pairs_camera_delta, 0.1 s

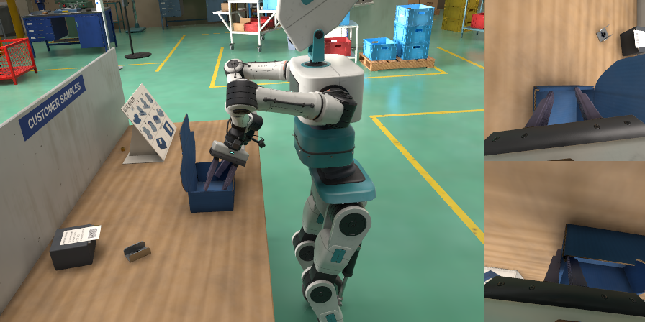R -95 46 1717, -53 76 37, -1 43 -90, 16. L -97 102 1511, -37 91 19, -90 -31 -31, 54. Base. Camera 820, -6 -90 -43

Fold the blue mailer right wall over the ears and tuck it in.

R: position x=+0 y=+1 z=+1 rotation rx=+0.3 ry=+0.1 rz=-0.6 grip=-16 | L: position x=+4 y=+11 z=+4 rotation rx=+0.9 ry=+0.8 rz=-2.2 grip=-2 | base forward=+0 left=+0 turn_left=+0.0
